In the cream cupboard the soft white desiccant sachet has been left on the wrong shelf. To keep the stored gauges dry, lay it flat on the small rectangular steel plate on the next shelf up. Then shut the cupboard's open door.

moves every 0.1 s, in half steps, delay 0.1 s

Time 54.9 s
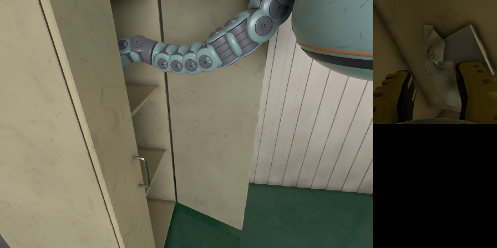C527 R422559394455570444543572555045e485527417

R518486524
R513476518501500498500
R507466510503498497500
R501460502505498495500
R497462497505500495500
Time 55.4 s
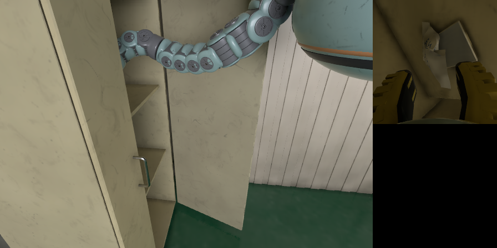C527 R425553398456571445544570556045e488526421

R495476495503500497500
hold
hold
hold
hold
R490496483501500498500
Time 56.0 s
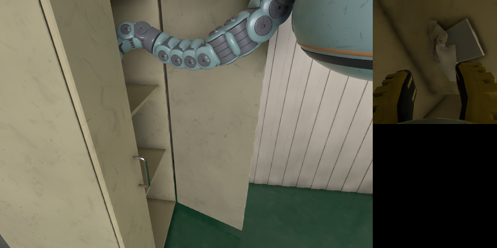C527 R425549398457573447545568557045e486521420

R479492465502500499500
R469488449502500499500
R468490451502500499500
R473504457500500500500
R480524467499500502500
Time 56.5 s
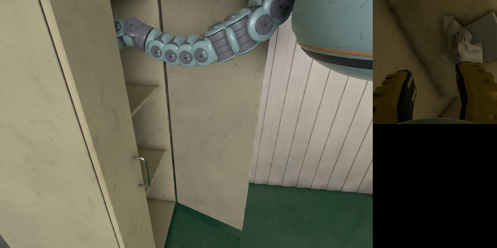C527 R419547389459574447546567558045e481517413

R493540488497502503500
R505544505495502505500
R512540516494502507500
R512534516495500505500
R509526511
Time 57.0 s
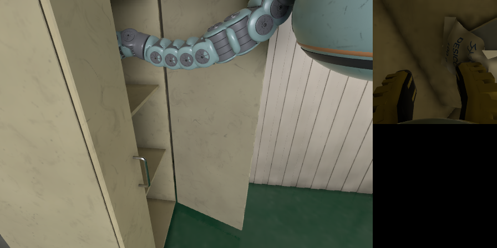C527 R418555387456571445545570556045e482523411

R504520507
hold
R500506500
hold
hold
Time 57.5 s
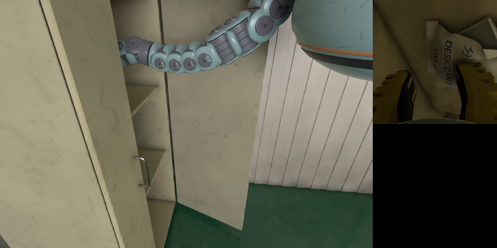C527 R419560388456570444544571555045e483526413

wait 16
R500482500
R501462502502500499500
R509450511505500497500
R517452521505500495500
R523460529505500495500
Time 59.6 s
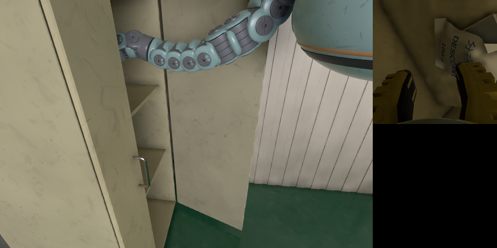C527 R420554389456572445544570556045e483523414

R523468527505498495500
R513480518
hold
hold
hold
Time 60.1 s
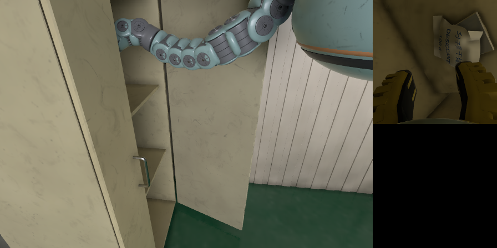C527 R424547394458575448546567559045e485520418

hold
R482502489498500501500
R463506475495500503500
R452510463495500505500
R455514468495502505500
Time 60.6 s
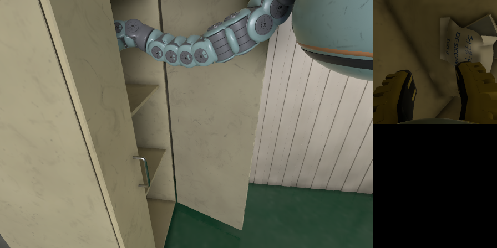C527 R419548391458573446545568557045e482518415

R471528479
R486538492497500503500
R498542499499500504500
R500534500
R499528502
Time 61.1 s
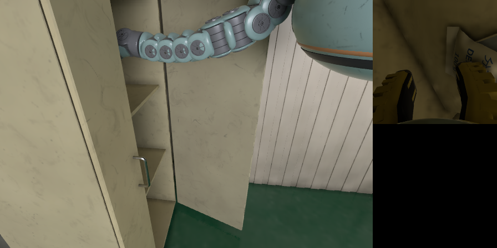C527 R414556387456570444543571555045e478518411

R499522502
R499512502
R500504500
hold
hold
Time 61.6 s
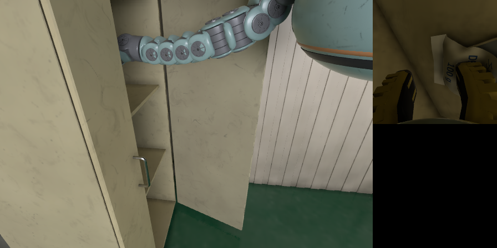C527 R414560387456570444543571555045e478520411

hold
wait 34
R500502500
R500504500
R500506500
hold
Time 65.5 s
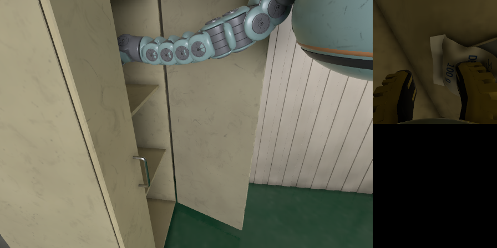C527 R414560387456570444543571555045e478521411

R500506500
hold
R500500500
hold
hold
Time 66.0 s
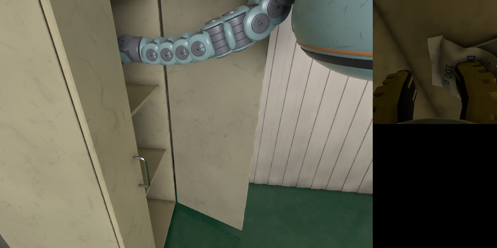C527 R414560387456570444543571555044e478521411

hold
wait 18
R501480498
R502458499501500498500
R510446507503500497500
R523450521505500495500
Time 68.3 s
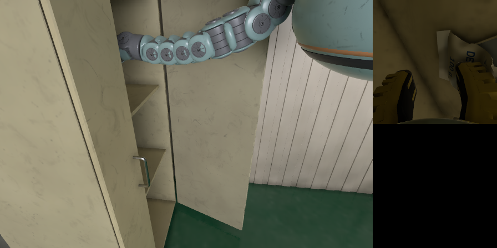C527 R414556387456570444543571555045e478519411

R531458530505500495500
R531466530505500495500
R519482520504500495500
hold
hold
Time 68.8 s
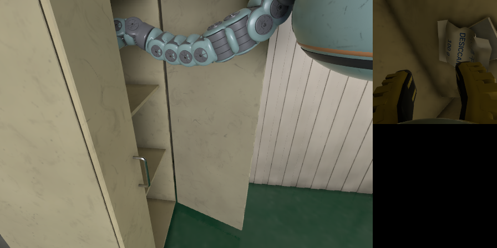C527 R420547393458574448546567558045e482517415

hold
hold
hold
R485508500497500503500
R473520501493500504500
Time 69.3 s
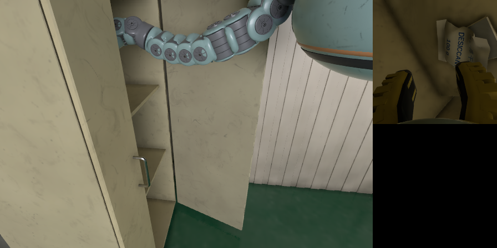C527 R420547393458574448546567558045e482517415

R473532499492498506500
R484538499
R494540500497500503500
R498534501499502504500
R499530502
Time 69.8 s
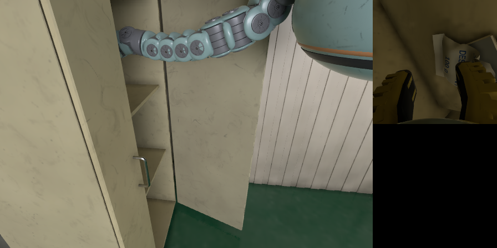C527 R416555393457570444544571555045e479518414

R500526500
R500520500
R500516500
R500510500
hold
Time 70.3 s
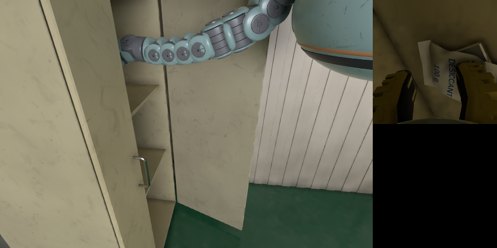C527 R416561393456570444543571555045e479521414

hold
hold
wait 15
R500480500
R500460500
R504446501503500497500
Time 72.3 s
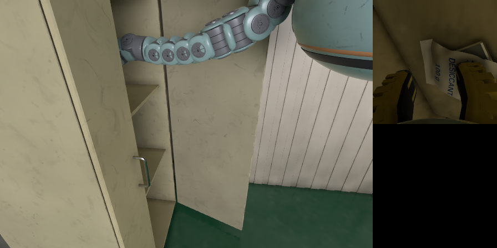C527 R416560393456570444543571555045e479521414

R513444504505500495500
R523448509505500495500
R526462512505500495500
R519478507504498495500
hold
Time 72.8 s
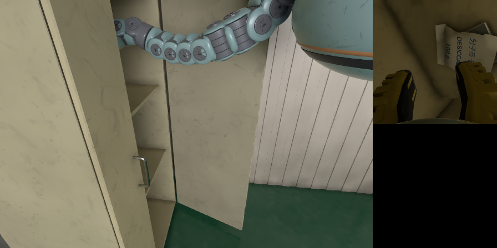C527 R420546395458574448546567558045e482517416

hold
hold
hold
hold
R510494515500510500500
R520488533500520500500
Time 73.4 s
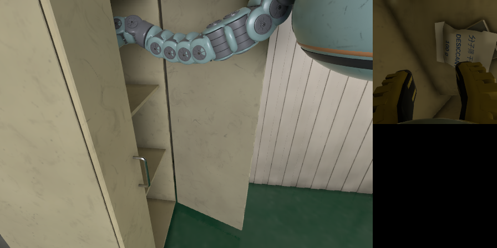C527 R421546395459574447546567558045e482516416

R534486549499528502500
R542484556501530504503
R561498557505518512500
R573514550509502521506
R572526533510486524500
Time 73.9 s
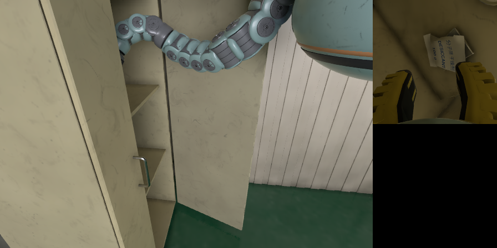C527 R428542405447574458555568549045e496522427

R560530517510476524504
R550528508510472524500
R547530509511472526500
R548532507512472524500
R548532507512474524504
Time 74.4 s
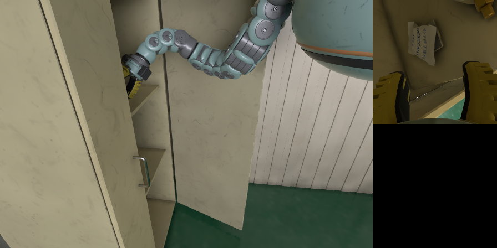C527 R445550412439565455529571564056e515532438

R548530507511474526500
R552534507513474529503
R558542508510478530500
R567550505508484531504
R577562501504494530500
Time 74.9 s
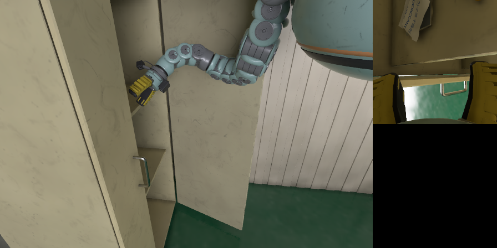C527 R457557414435557449500567575065e532543440

R582570496498504529500
R577572493489516524500
R569568491482526520505
R562564488479530515500
R559564490477528514503
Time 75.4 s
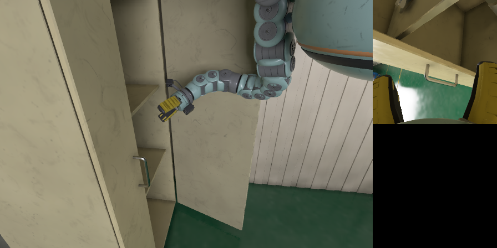C527 R477575413420536452487567573076e559558425

R559564490479528515500
R559562490479528515500
R562564488481528515500
R562562488481528517505
R567558492483530516500
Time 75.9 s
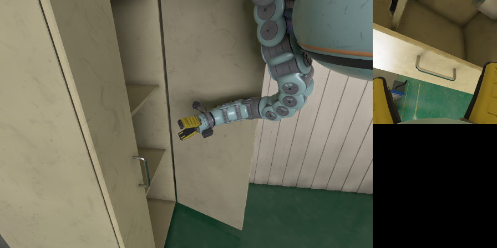C527 R493592411406517470495579561080e572568402

R571550498485530515503
R580540504490534514500
R586530512493536510500
R593516518496536505500
R595502525499536502500
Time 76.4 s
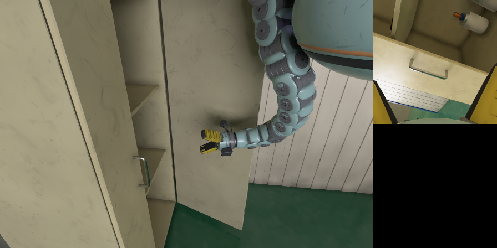C527 R512604411400502498500586551087e577572388

R598492530501536498500
R599484532501536496500e528476466
R598482534502538494500e522476467
R598480536501538496500e520476473
R598478534501538496500
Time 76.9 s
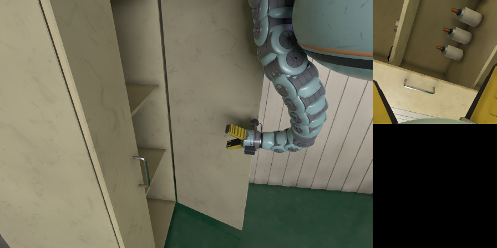C527 R538602418405503531519586548087e585566378

R602478537502538494500
R600480537502538494500
R599480539502538494500
R600478537499538496500
R598478536499536496500
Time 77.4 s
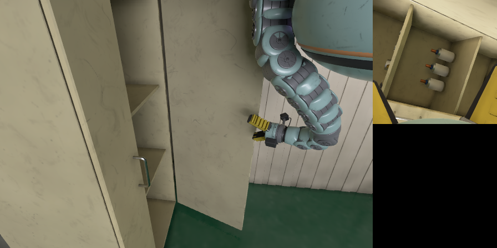C527 R563597426421507561538584539087e590561374

R598480536499536496500
R598480536499538496500
R590480534497534495500
R579480531497530495500
R565484527499526498500
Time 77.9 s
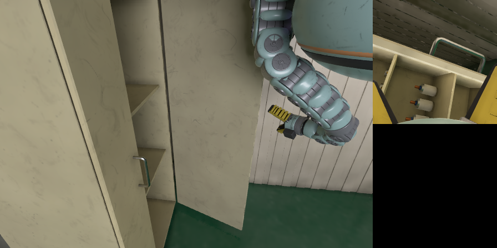C527 R588592434445511583552582524087e593557374

R554488522499520498500
R532494513498512499500
hold
hold
hold
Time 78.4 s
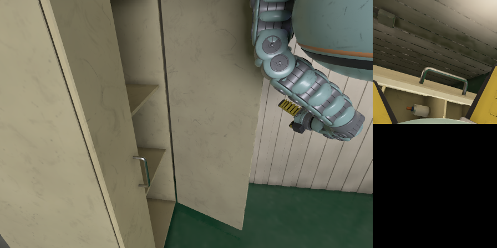C527 R599590438458513590556582514087e595556375

hold
hold
R491500524
R481500551
R472498569
R472498569501500498500
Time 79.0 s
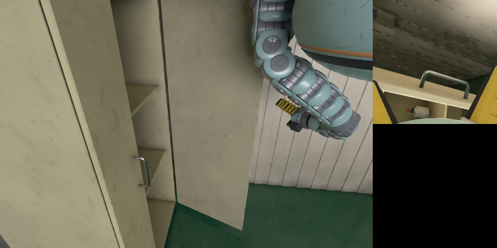C527 R597590443458513590556582514087e594557377

R473500567
R474500568
R476500564
R475498557
R470500539
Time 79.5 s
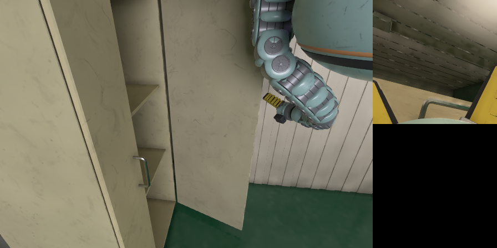C527 R591590459458513590556581515087e594559385

R462500518
R459502490500498500500
R458500471502494499500
R464500465502490499500
R466498467502486499500
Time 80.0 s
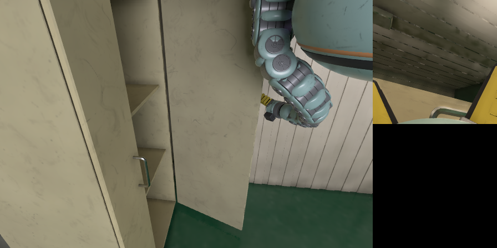C527 R581590463456512589556581516087e590560385

R466498472503482497500
R470498475503480497500
R474498476505476497500
R474498476505476497500
R468498474505474497500
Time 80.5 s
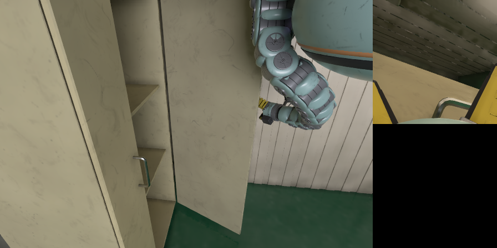C527 R574589456445512583555580525087e591559382

R466498474505472495500
R463498475507470496500
R461498476507470498500
R457496475509468498500
R455496475509466498500
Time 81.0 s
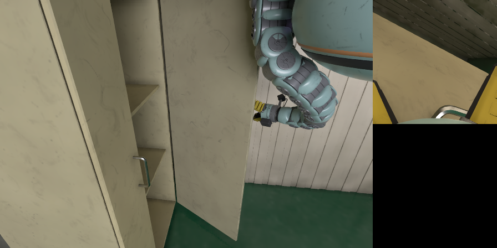C527 R564589449426510566549576544087e593559383

R455498475509466498500
R451496476508464500500
R449496475508464500500e495506526
R449496475509464498500
R448498477509464498500
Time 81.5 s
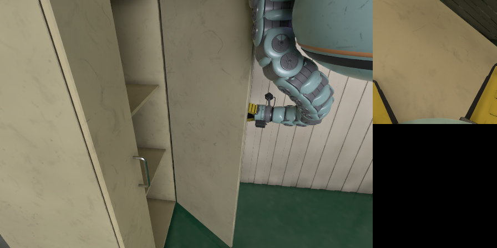C527 R552588443409506541533571562087e593560389

R444498476506464500500
R441498475504464501500
R435498473502464499500
R430500474497466495500
R427502473491468489500
